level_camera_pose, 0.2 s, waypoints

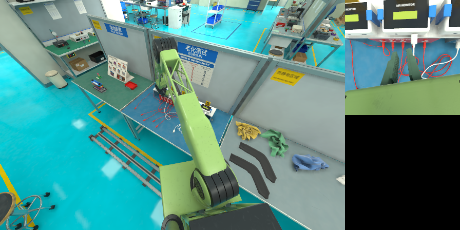R -73 911 993, 16 86 48, 95 0 -33, 21. Base. Head -10 52. Camera 1088, 0 79 62, 100 0 0
R482728498516586548595500467021 B500500500 E500500

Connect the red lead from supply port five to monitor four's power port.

R477729497508586550599500483021
